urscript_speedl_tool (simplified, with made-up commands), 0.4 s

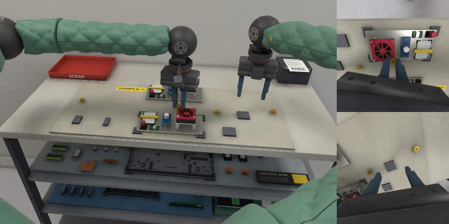R 275 475 779, 0 100 0, 97 0 -23, 66. L 37 495 746, 0 100 0, -94 0 33, 16. Camera 569, 0 58 82, 100 -1 0

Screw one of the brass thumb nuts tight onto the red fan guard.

right: speedl(in_tool([0.000, 0.000, 0.000, 0.00, 0.00, 0.00]), a=5)
right: rq_move(103)
left: speedl(in_tool([0.001, -0.001, 0.001, -0.02, -0.01, 2.06]), a=5)
left: rq_move(240)
